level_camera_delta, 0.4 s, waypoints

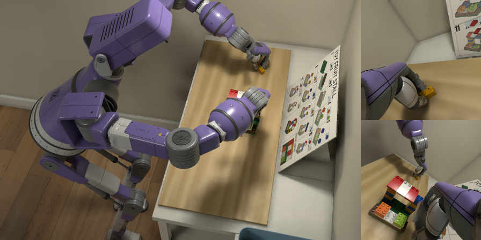R 201 1351 1090, 2 100 4, 36 -5 93, 27, tips 17 18 108, 17 75 108, 6 45 63, -10 43 56. L 259 1463 1420, 0 100 0, -89 0 -46, 10, tips 14 -34 124, 23 -58 126, 5 -60 125, -10 -43 55. Base. Camera 1498, -4 79 62, 100 5 0

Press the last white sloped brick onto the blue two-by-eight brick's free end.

R520509556499497499485t501513496i501489496m500500500r500500500 L500501500500500500490t504472488i498517493m501510495r500501500 B500500500
